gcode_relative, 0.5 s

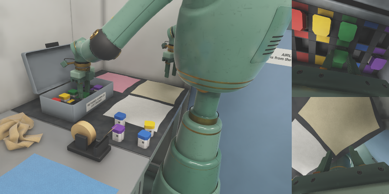R 264 -68 130, 0 0 -100, 0 -100 0, 49. L 429 339 55, 0 0 -100, 41 -91 0, 35. Base. Camera -351 743 455, 63 -66 -42, -69 -72 9

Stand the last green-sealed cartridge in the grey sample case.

T2 G91 G1 X-0.6 Y0.1 Z-1.9 A0.0 B0.0 C0.0 S50.0
